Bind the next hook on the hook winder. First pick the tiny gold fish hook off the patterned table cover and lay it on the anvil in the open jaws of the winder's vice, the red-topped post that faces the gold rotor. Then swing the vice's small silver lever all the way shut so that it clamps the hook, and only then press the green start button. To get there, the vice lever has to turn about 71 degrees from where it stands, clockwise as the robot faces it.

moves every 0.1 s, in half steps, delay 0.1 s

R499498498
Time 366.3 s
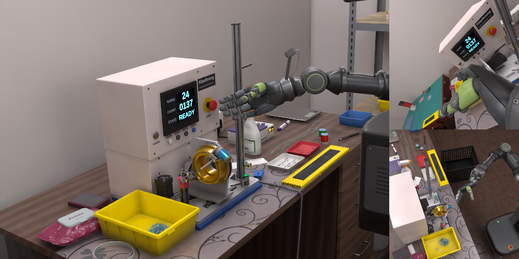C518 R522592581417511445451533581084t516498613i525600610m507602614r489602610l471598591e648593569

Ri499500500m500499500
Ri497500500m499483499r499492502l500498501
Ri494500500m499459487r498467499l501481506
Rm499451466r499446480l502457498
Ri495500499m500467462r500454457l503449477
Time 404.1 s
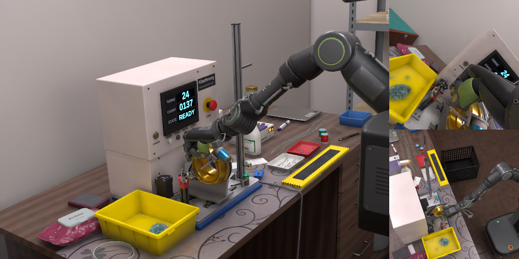C518 R491636597474594520426467559000t523546576i521553610m506550571r488547564l473544558e579556547

hold
hold
R504506498512498501500
R504512500523496502500
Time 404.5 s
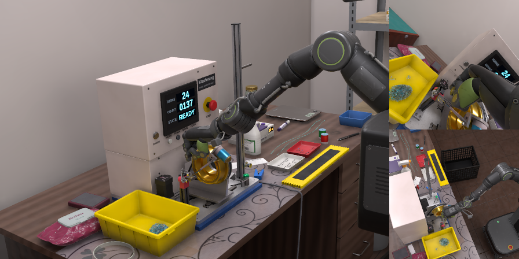C518 R491636597475595520426468559000t523546576i521553610m506550571r488547564l473544558e579556547

R506518499531496504500
R506518499533496503500e498520519
R505518497534494505500e488520508
R504520498536494504500e482522505
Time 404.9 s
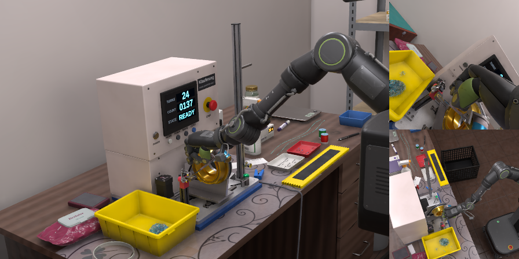C518 R492639598473590534425458551000t523546576i521553610m506550571r488547564l473544558e581559552

R504520498536496504500e478524500
R506522499535496502500e461522477
R506520499530496503500e450518454
R504512498523496502500e452516450
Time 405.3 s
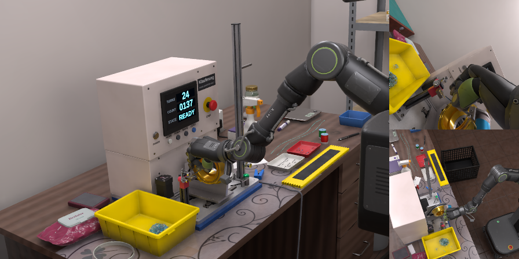C518 R493643599469576557425444534000t523546576i521553610m506550571r488547564l473544558e576563551

R501512497e469516469
R501516497504500500500e483516488
R502516499e490514498
R502512499
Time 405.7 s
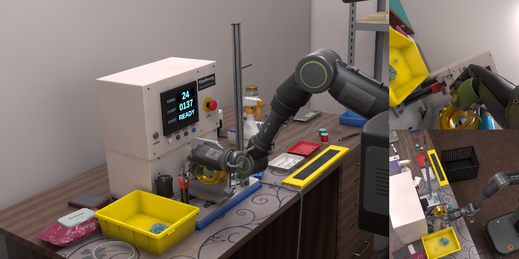C518 R493646599467570564425440527000t523546576i521553610m506550571r488547564l473544558e568567544

R500508500
R499504498
R500500500
R500500500
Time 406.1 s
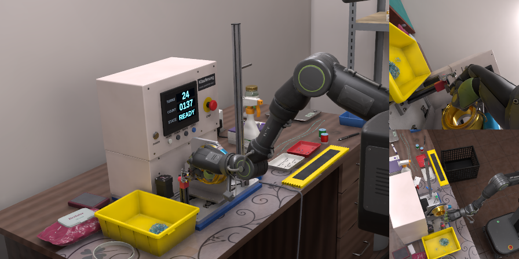C518 R493649599467570564425440527000t523546576i521553610m506550571r488547564l473544558e568568544

R498500501
hold
R497498499
R499498498
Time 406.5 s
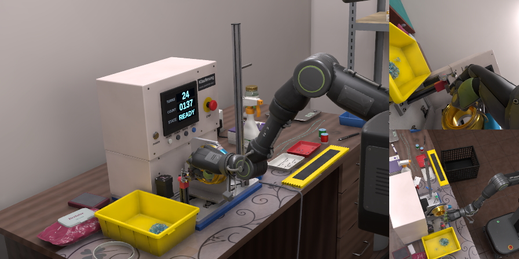C518 R493649600467570564425440527000t523546576i521553610m506550571r488547564l473544558e568569545

Ri499502501
hold
hold
Ri499500500
R499500498i500499500
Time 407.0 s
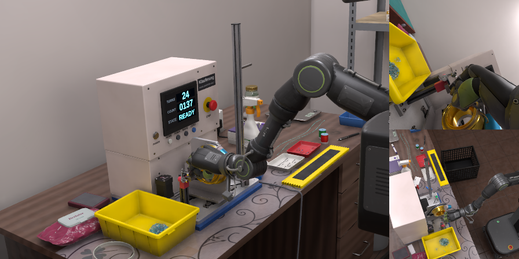C518 R493649600467570564425440527000t523546576i521554610m506550571r488547564l473544558e568569545

hold
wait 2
R502496499i500499500
R502490499i500498499
R501480497
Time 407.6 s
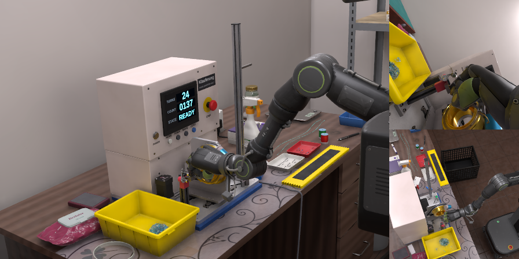C518 R492649600467570564425440527000t523546576i521554610m506550571r488547564l473544558e567569545

R501474497498500501500i500499500
R500474496489502501500i500501500
R498476496479504499500
R498478496471504497500
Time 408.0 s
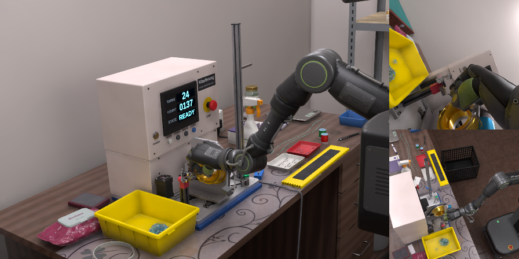C518 R493645600467570563425440528000t523546576i521552610m506550571r488547564l473544558e569565544

R497478495469504496500
R497476495467504497500e533474517
R497476495467504497500e534478523
R497476495465506498500e531482518
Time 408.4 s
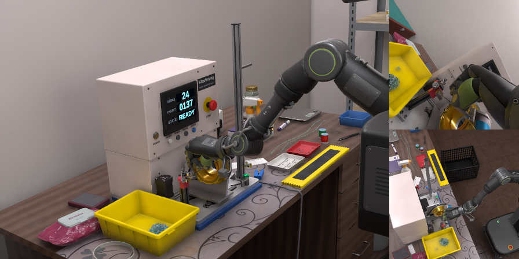C518 R492641599471584546425450543000t523546576i521552610m506550571r488547564l473544558e575560546

R496476496465506498500e522484509
R497480495470504497500e513488500
R497480495476502497500e504488489
R498490496486502498500e498494487
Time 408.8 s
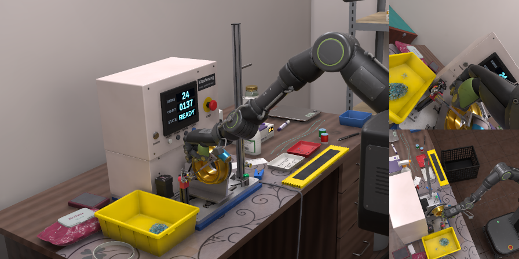C518 R491637598474593526426463556000t523546576i521552610m506550571r488547564l473544558e580557548

hold
R501498497
R502498499
hold
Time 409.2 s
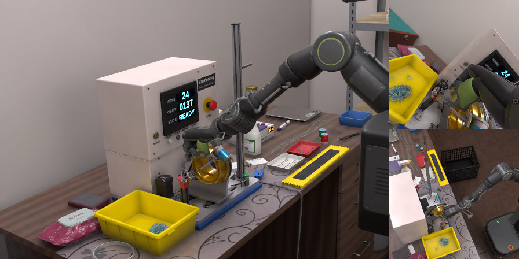C518 R491636597474595520426468559000t523546576i521552610m506550571r488547564l473544558e579556547

hold
R500504500512498501500
R501512502523496502500
R501518502530496503500
R501520502533496503500
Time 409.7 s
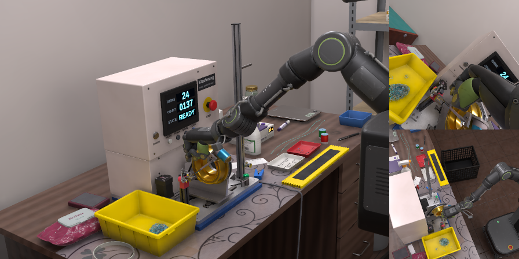C518 R491637598474593527426463555000t523546576i521552610m506550571r488547564l473544558e580557549

R499520503536494504500
R499520503536494504500
R499520503535494502500
R500520500533496503500e468526489
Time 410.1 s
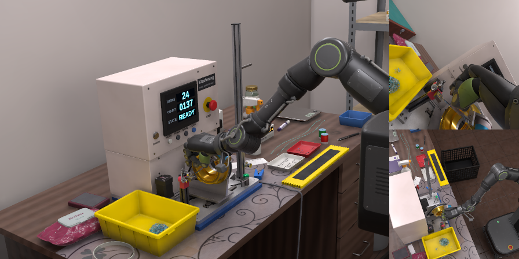C518 R491641599471585545425451544000t523546576i521552610m506550571r488547564l473544558e579562553

R500518500529496503500e454520463
R498514501524496503500e451516451
R498512501514498502500e464516464
R498516501e480518488
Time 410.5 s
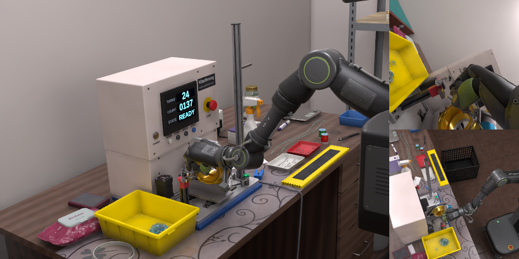C518 R491645601467572561425441530000t523546576i521552610m506550571r488547564l473544558e571567548

R500516500e490514498
R500512500e493510499
R502506499
R501504497
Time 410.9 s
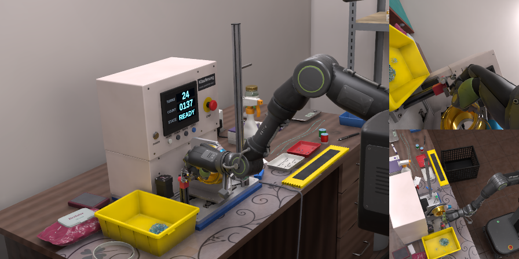C518 R490648601467570564425440527000t523546576i521552610m506550571r488547564l473544558e568570546

R503504496
Ri500501500
R503500496
R504498496
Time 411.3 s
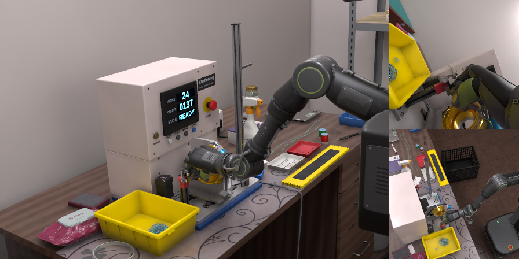C518 R490649601467570564425440527000t523546576i521553610m506550571r488547564l473544558e567570546

hold
hold
Ri499502501
hold
Ri499501500
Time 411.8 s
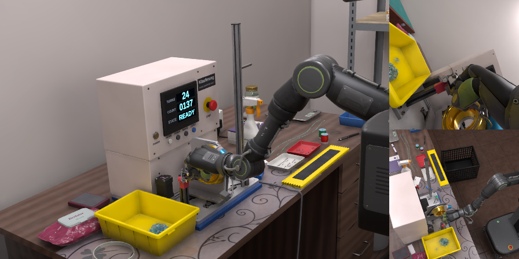C518 R491649601467570564425440527000t523546576i521553610m506550571r488547564l473544558e568570546

R501496497
R499494498i500499500
R499488498
R499478498
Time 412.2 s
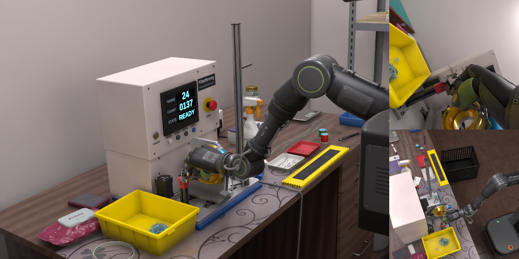C518 R491648601467570564425440527000t523546576i521553610m506550571r488547564l473544558e568569546

R501472497496500500500
R502474495486502498500
R502478495474504497500
R501478493469504496500
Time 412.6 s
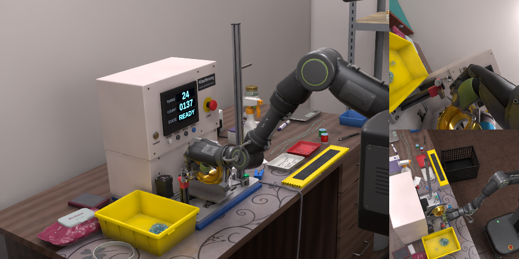C518 R491644600468574559425442532000t523546576i521553610m506550571r488547564l473544558e570566545

R501476493467506497500e533472512
R501476493467506497500e536476518
R501476493465504498500e534480519
R501476493465504498500e524480508
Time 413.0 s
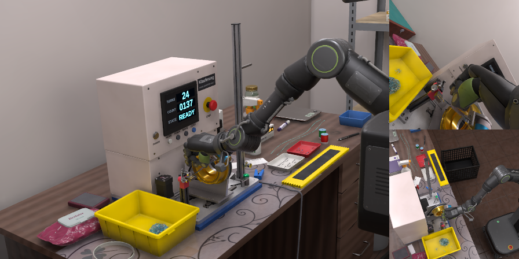C518 R491640599472587541425453547000t523546576i521553610m506550571r488547564l473544558e576560548

R501478493467504497500
R501482493471504497500
R500484496481502498500
hold
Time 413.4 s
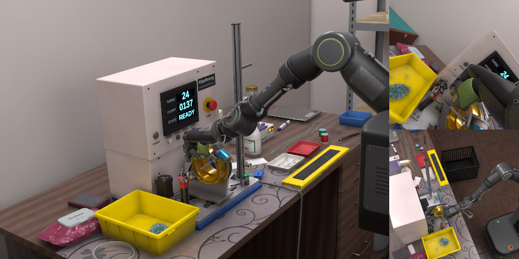C518 R491637598474594524426465557000t523546576i521553610m506550571r488547564l473544558e579556547

hold
hold
hold
R501506497512500501500
R503512496523498502500
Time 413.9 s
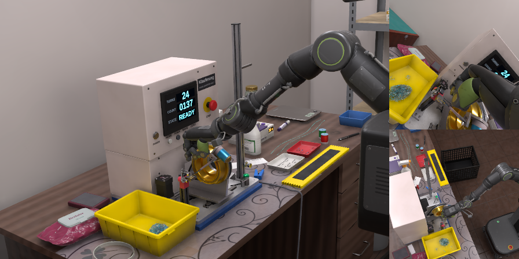C518 R491636598474594520426467559000t523546576i521553610m506550571r488547564l473544558e579556546

R505518497530496503500
R506518499533494503500
R506520499535494502500
R505520497535494502500
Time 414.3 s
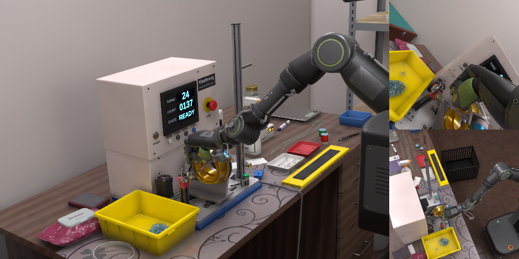C518 R492639598472589537425456549000t523546576i521553610m506550571r488547564l473544558e580558550

R505522497536496504500
R505522497534496505500e470526490
R505518497529496503500e457518464
R504512498523496502500e453516452
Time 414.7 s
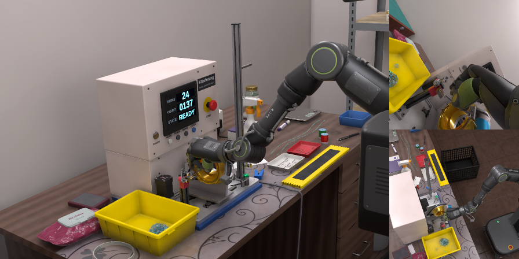C518 R493643599469576557425444534000t523546576i521553610m506550571r488547564l473544558e576563551

R501512497514498502500e468514467
R501516497e481518489
R502516499e490512498
R502512499e493510499
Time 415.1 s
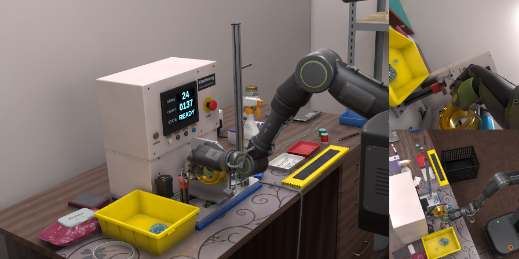C518 R493646599467569564425439527000t523546576i521553610m506550571r488547564l473544558e569567545

R500508500
R499504498
R498500501
hold
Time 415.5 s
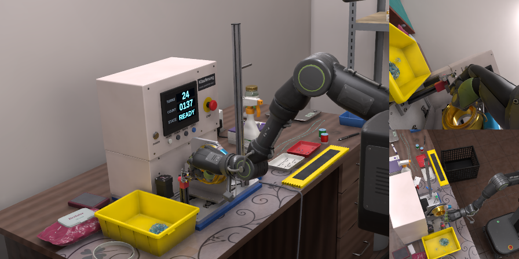C518 R493649599467569564425439527000t523546576i521553610m506550571r488547564l473544558e568568545

R498500501
hold
hold
hold
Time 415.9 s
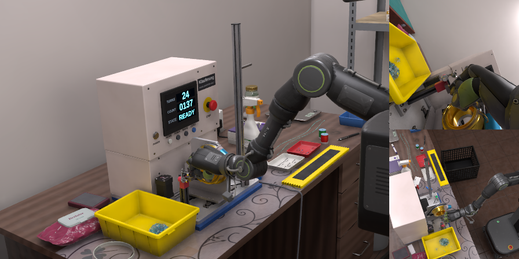C518 R493649599467569564425439527000t523546576i521553610m506550571r488547564l473544558e568569545

R501496497i500499500
R501492497
R501482497i500498499
R501474497497500499500i500499500
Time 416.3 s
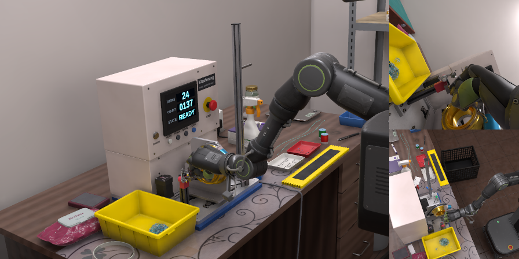C518 R493648599467569564425440527000t523546576i521553610m506550571r488547564l473544558e568568545

R501472497490502498500
R498476496479502499500
R496478497471504497500
R496476497467504497500
